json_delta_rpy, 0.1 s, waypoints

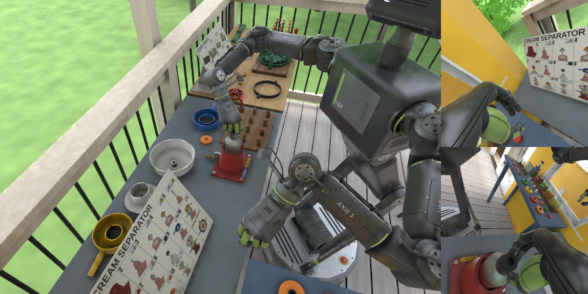R 401 -237 217, -1 0 -100, -21 98 0, 24, tips 14 30 123, 24 72 125, 6 66 125, -9 40 61, -21 40 55. L 527 248 323, 5 2 -100, -94 -33 -5, 17, tips 15 -31 124, 24 -63 125, 6 -63 125, -10 -40 66, -21 -39 60. Base. Camera 697 518 964, -21 -66 -72, -95 31 -1

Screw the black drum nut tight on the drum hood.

{"right": {"position": {"x": -2.0, "y": -0.1, "z": 0.1}, "rotation": {"roll": 0.1, "pitch": 0.1, "yaw": -24.1}, "grip": 0.09, "thumb": {"thumb_x": 3.0, "thumb_y": 12.9, "thumb_z": -3.5}, "index": {"index_x": -0.5, "index_y": -5.7, "index_z": -1.0}, "middle": {"middle_x": 0.0, "middle_y": -6.3, "middle_z": -1.9}, "ring": {"ring_x": 0.0, "ring_y": 0.0, "ring_z": -2.3}, "little": {"little_x": 0.3, "little_y": 0.1, "little_z": -1.3}}, "left": {"position": {"x": -0.3, "y": -0.3, "z": 0.3}, "rotation": {"roll": 0.1, "pitch": -0.8, "yaw": 0.0}, "thumb": {"thumb_x": 0.1, "thumb_y": -0.3, "thumb_z": 0.6}, "index": {"index_x": -0.2, "index_y": 0.6, "index_z": -0.1}, "middle": {"middle_x": 0.0, "middle_y": -0.1, "middle_z": 0.0}, "ring": {"ring_x": 0.0, "ring_y": 0.4, "ring_z": -1.2}, "little": {"little_x": 0.2, "little_y": 0.0, "little_z": 0.1}}, "base": {"forward": 0.1, "left": 0.2, "turn_left": 0.0}}
